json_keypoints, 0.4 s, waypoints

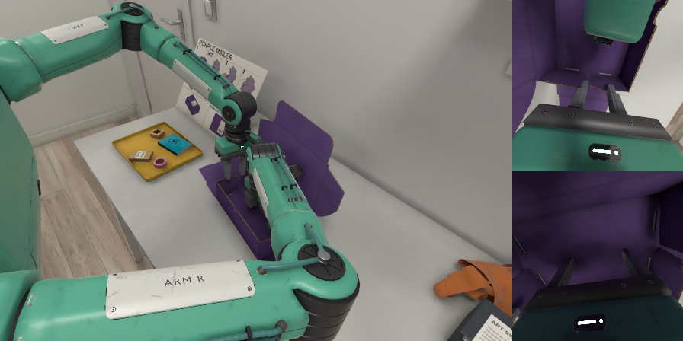R 577 7 15, 0 0 -100, 4 -100 0, 92. L 563 145 78, -8 -1 -100, -100 -5 8, 37. Base. Camera 294 -460 660, 37 66 -65, 88 -47 2
{"right": {"points": [576.9, 7.6, 134.7, 575.1, 63.5, 14.6, 579.6, -48.7, 14.8]}, "left": {"points": [573.2, 146.3, 198.0, 535.0, 144.0, 80.7, 591.8, 146.8, 76.0]}, "base": [0.0, 0.0, 0.000]}

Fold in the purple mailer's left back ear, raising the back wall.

{"right": {"points": [576.1, 8.2, 114.5, 572.2, 60.1, -7.3, 577.3, -52.1, -3.4]}, "left": {"points": [580.4, 147.5, 218.8, 543.4, 145.8, 101.1, 600.5, 148.2, 97.1]}, "base": [0.1, 0.0, 0.000]}
